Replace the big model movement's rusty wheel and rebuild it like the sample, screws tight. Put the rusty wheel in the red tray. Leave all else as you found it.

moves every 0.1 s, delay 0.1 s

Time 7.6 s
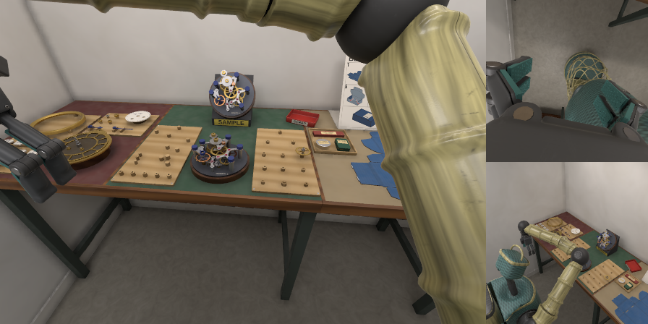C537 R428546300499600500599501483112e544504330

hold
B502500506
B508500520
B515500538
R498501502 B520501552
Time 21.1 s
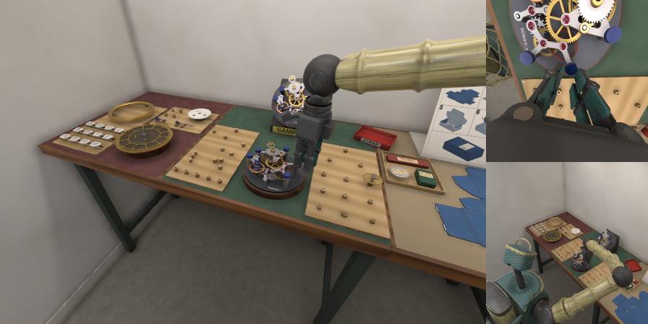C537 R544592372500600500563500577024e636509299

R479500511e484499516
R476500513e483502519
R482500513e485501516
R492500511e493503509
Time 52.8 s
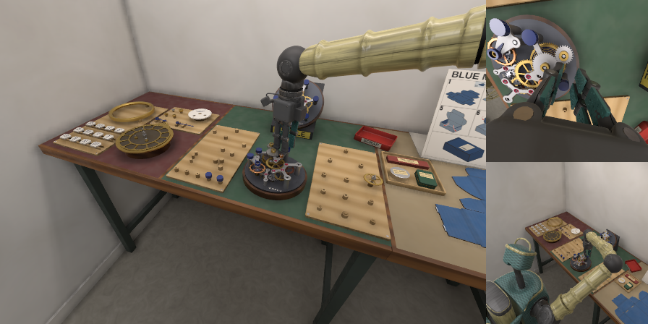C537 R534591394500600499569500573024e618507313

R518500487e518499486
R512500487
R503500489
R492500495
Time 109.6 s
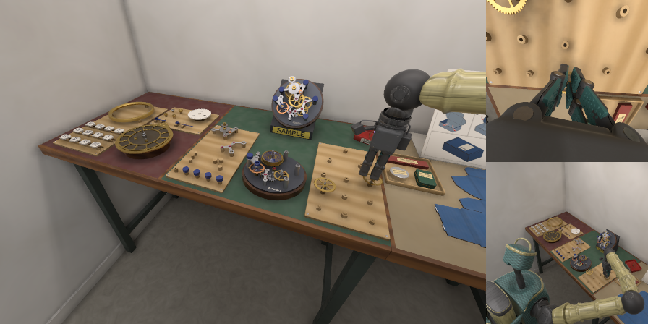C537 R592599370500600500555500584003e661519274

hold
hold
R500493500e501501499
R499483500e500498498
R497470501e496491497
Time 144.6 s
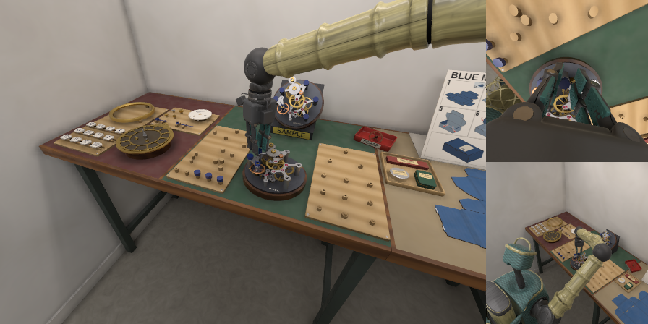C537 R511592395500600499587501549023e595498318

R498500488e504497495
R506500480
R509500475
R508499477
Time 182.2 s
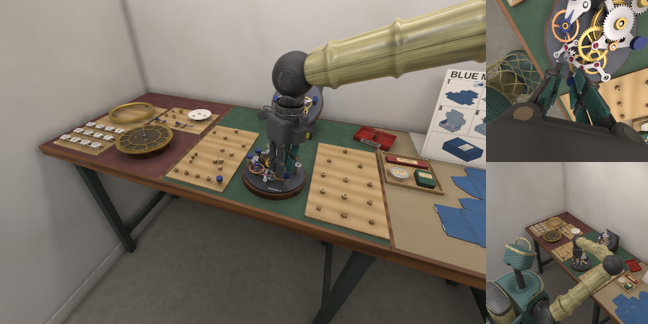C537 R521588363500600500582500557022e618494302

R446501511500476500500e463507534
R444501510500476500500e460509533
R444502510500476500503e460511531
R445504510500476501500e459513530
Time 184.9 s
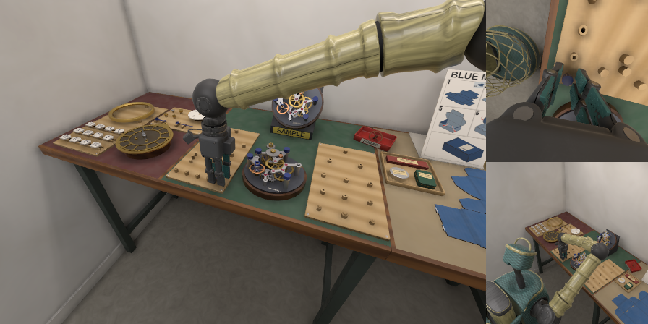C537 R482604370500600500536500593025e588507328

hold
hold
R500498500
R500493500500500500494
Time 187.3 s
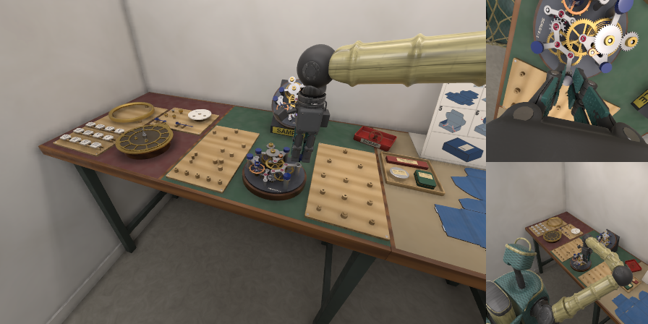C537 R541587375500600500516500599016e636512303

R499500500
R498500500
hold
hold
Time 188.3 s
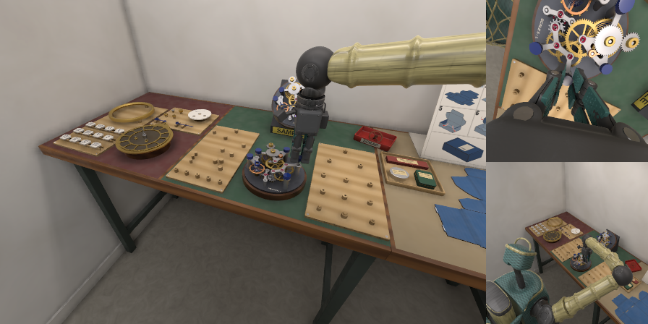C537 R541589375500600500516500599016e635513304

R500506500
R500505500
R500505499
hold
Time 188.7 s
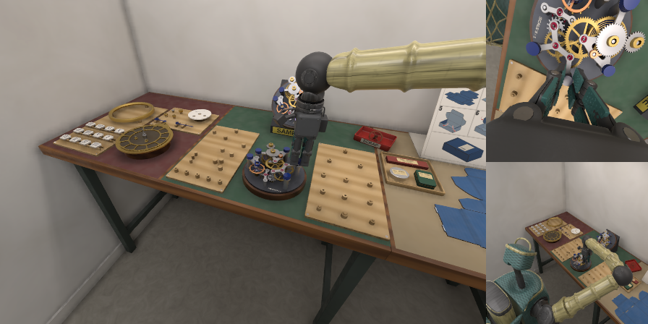C537 R541592375500600500516500599016e635513304

R500501500
hold
hold
R500500500500514500500e498497500
R500500500500529500500
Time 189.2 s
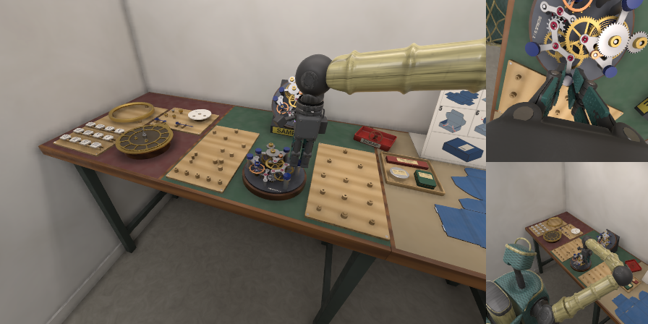C537 R541592375500600500519500598016e635513304

R500500500500534499500e493488496
R500500500500532499510
R500500500500520500506
R500500500500507500500
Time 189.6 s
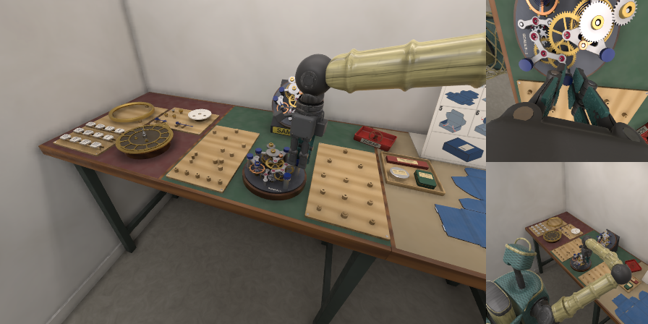C537 R541592375500600500561500579026e633508302

hold
hold
R501499502
R502498505
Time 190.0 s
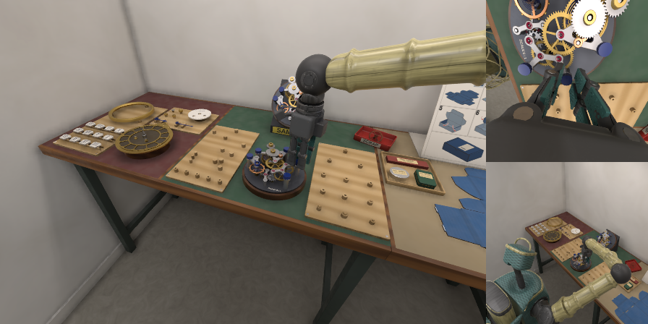C537 R541592375500600500563500578023e633508303

R495499510
R487499513
R485499509e489499510
R491499498e497499502
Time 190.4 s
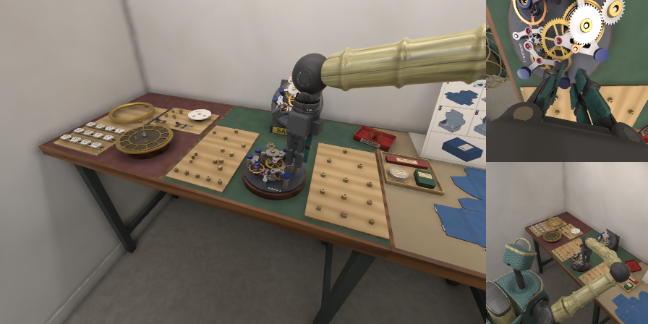C537 R537592378500600499563501578023e629508306

R504499488e507499493
R513499484e515500486
R516499482e518500483
R516499483e517501484
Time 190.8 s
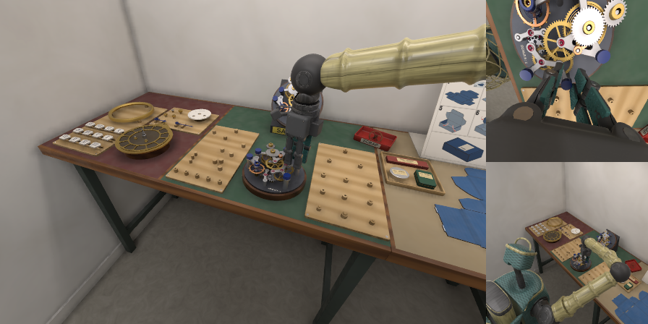C537 R540592374500600500563500578023e633508301

R514499492e512503491
R508499502
R496499512
R487500516
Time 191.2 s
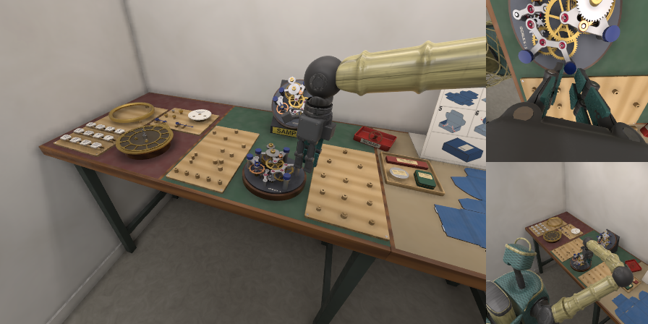C537 R545592373500600500563500578024e637509299

R483500519
R483500518e483500515
R486500508e489500509
R492500498e496497501
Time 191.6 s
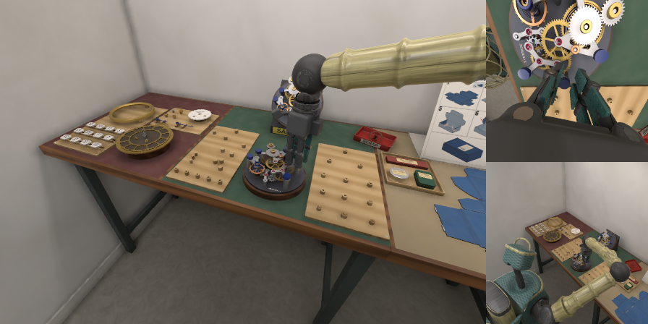C537 R537592379500600499563501578023e629508306

R503499489e506497493
R512499484e514499486
R517499481e518501483
R517499482e517502485
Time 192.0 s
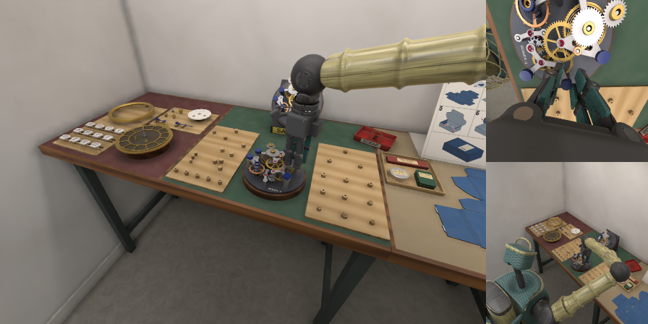C537 R540592374500600500563500578023e633508301

R513499492e511502491
R507499503e504503499
R497499512e494502508
R487500516e485500514
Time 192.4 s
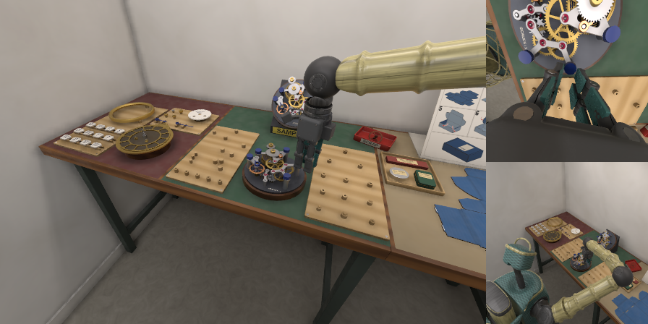C537 R545592373500600500563500578023e637509300

R483500519e481498517
R483500518e482498515
R486500508e488498509
R492500498e496497501
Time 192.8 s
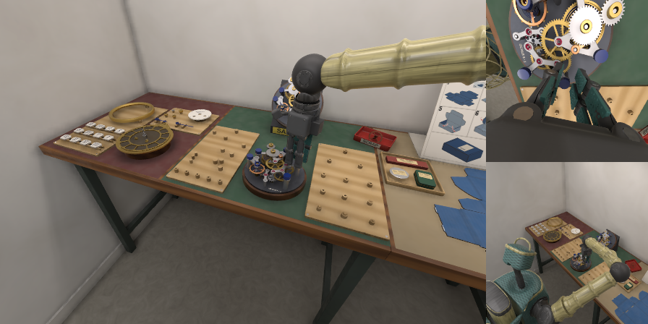C537 R538592379500600499563501578023e629508306

R503500489e506497493
R512499484e514499486
R517499481e518501483
R517499482e518502484
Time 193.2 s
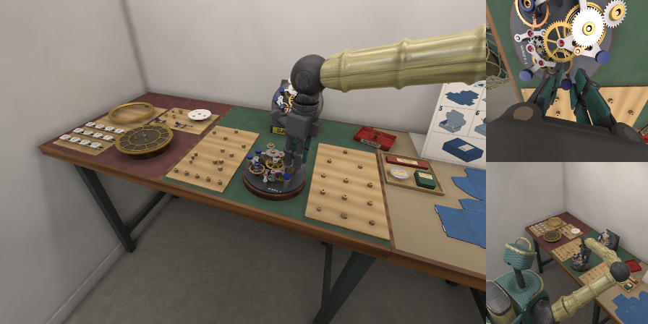C537 R539593375500600500563500578024e631508303

R513499492e511503491
R508499503e504503499
R497499512e494502508
R487500516e485499514
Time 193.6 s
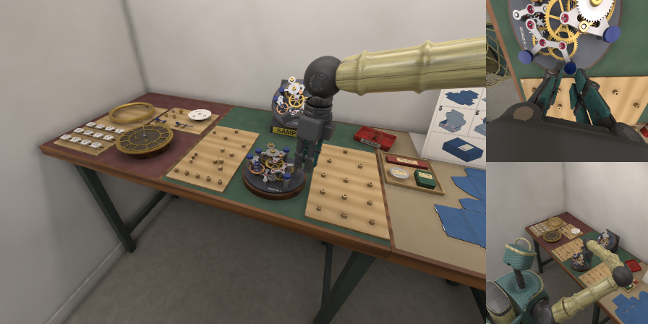C537 R545592373500600500563500578024e637509299

R482500519e481498517
R483500518e482498516
R487500508e488498509
R492500498e496497501
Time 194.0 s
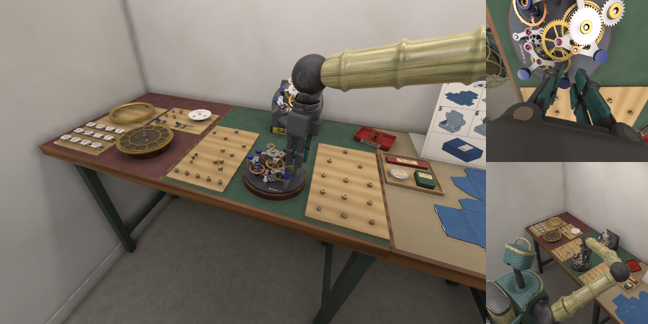C537 R538593378500600499563501578024e630509306

R502500489e506498493
R512499484e514500486
R517500481e518501483
R518500482e517502484
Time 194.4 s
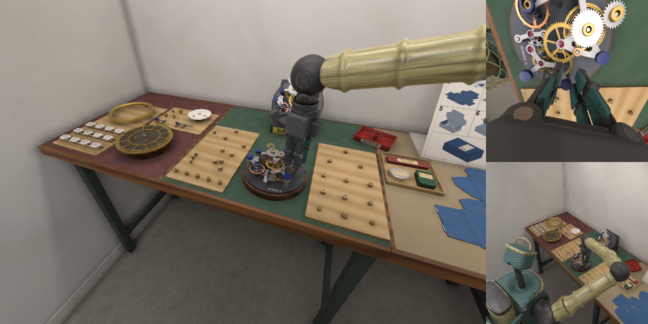C537 R539592375500600500562500578024e632508303

R515500491e512503490
R510500501e504503499
R497500511e494501508
R487500516e485499515
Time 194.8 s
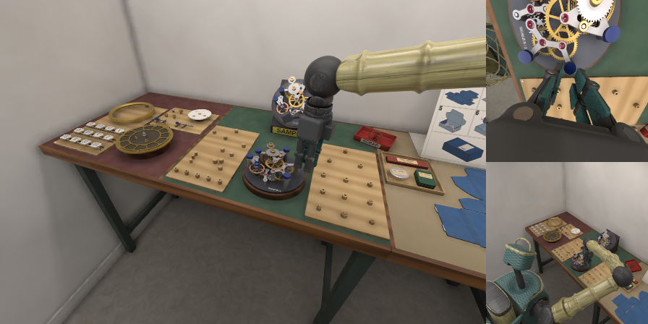C537 R545592373500600500563500578024e637509299

R482501520e481499517
R481501520e481499516
R484501510e487498510
R490501500e495496502
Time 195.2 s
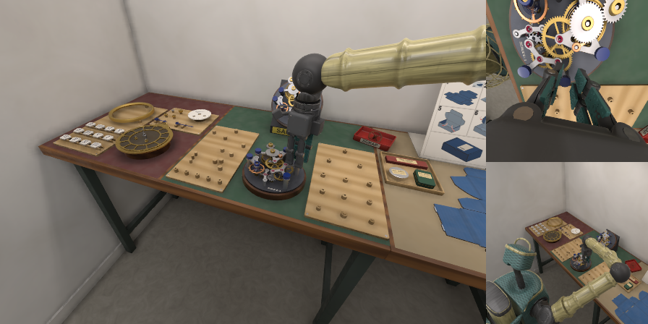C537 R538592378500600498562501578023e629508307

R503501490e507498493
R513499486e514500487
R512499490e512501490
R506500497499501500477e505502496
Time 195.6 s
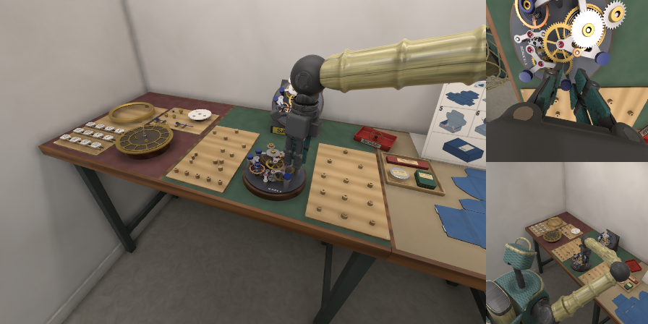C537 R539593376500600500562500578023e631508303

R502501501
hold
hold
R500501500500503500500
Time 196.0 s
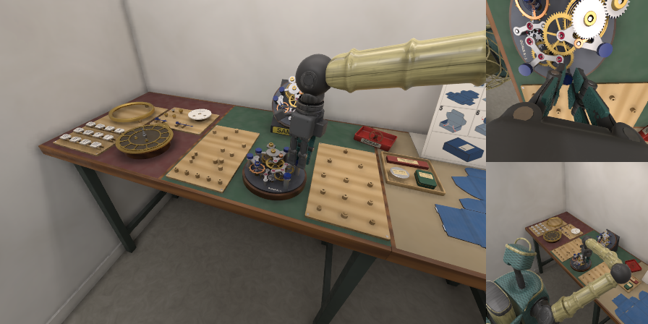C537 R541592375500600500563500578016e633508303

R500500500500522499500
R500500500500540499500e490483495
R500500500501531499500
R501500500500512500500
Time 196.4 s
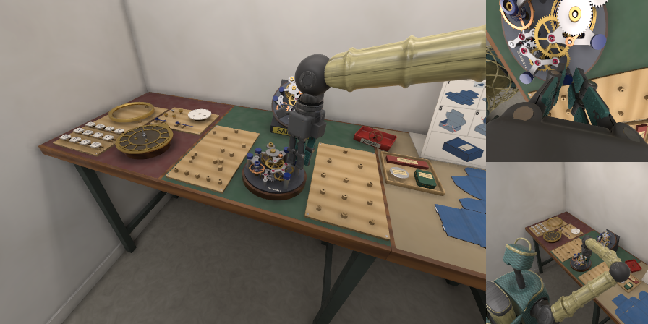C537 R541593375500600500586500551016e630504301

hold
hold
R500500500500514500500
R500500500500524499510e493489496
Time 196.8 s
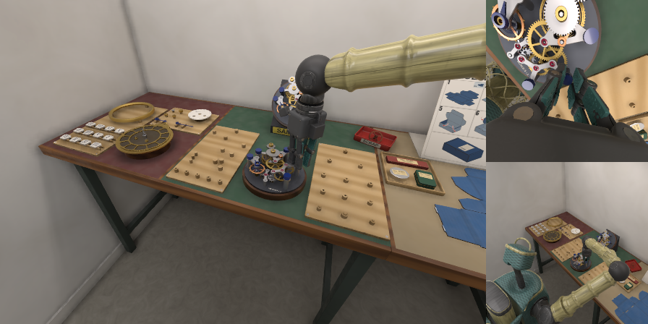C537 R541593375500600500588500547016e630504301

R500500500500518499506
hold
R501499500500502500500
R500498500
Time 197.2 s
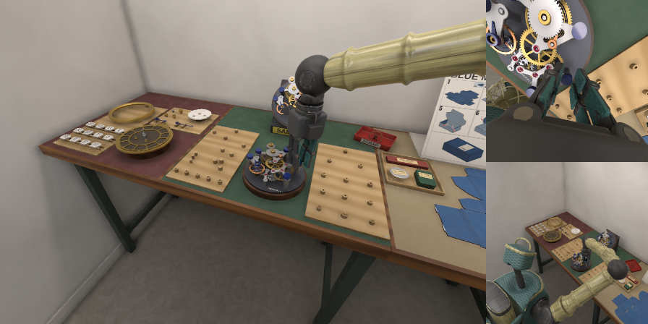C537 R541593375500600500597500525022e628501300

R499493500
R498486500500499500531
R495474500500494500500
R490466501500487500540e497495497
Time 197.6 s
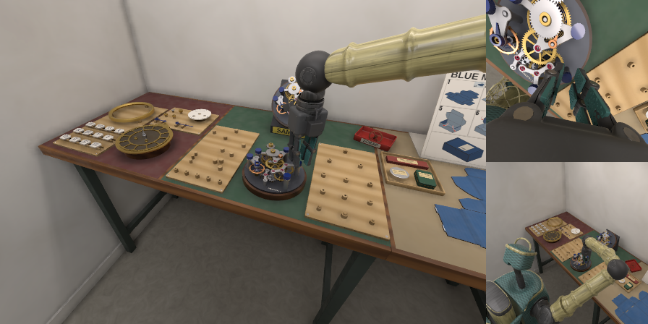C537 R540588375500600500596500527030e627499298

R479466503500474500540e493500506
R470471505500463500540e488504515
R469478505500461500529e487505518
R473484503499466500513e488506517
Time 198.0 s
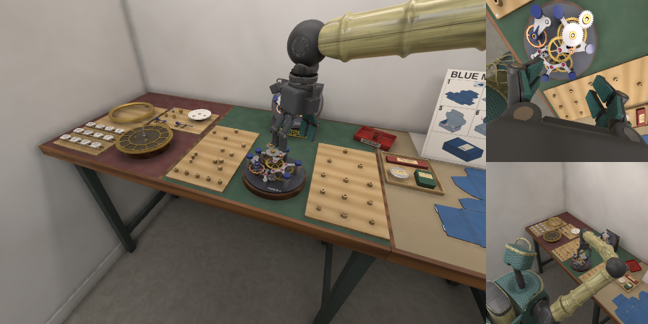C537 R531574377500600500577500564105e623499303

R481489502499476500500e491505513
R488494502500485500500
R494497501500492501500
hold
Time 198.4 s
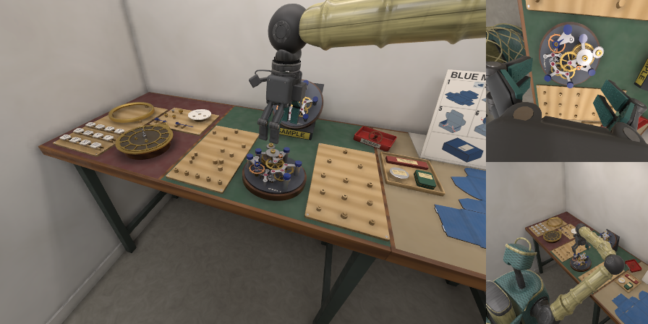C537 R524570377501600500553500585112e620501307

R500500500500500500500
hold
hold
hold
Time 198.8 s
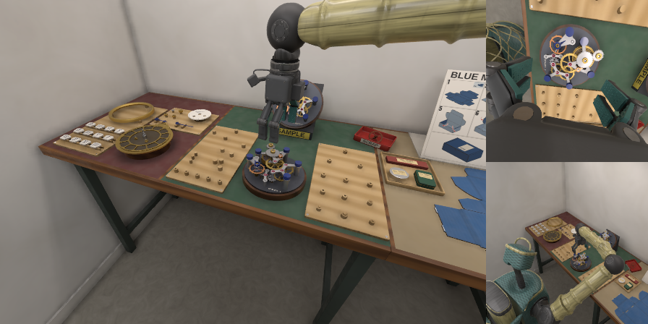C537 R523570378500600500551500586112e620501307

hold
R500500499
hold
hold
hold
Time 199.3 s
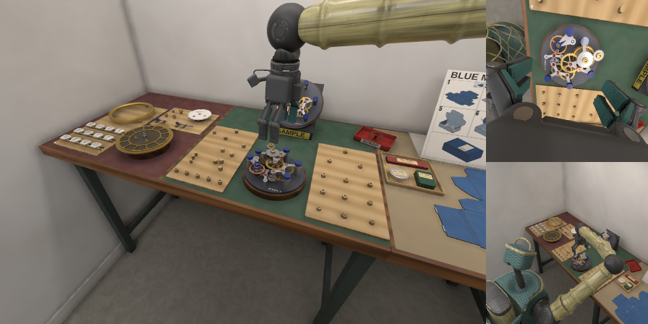C537 R524570377500600500551500586112e620501307

hold
hold
hold
hold
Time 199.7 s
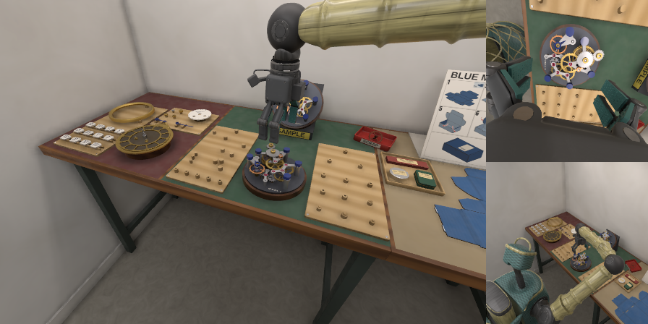C537 R524570377500600500551500586112e620501307

hold
hold
hold
hold
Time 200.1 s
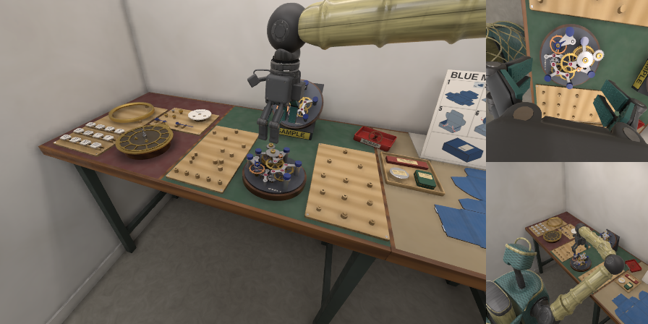C537 R524570377500600500551500586112e620501307

done
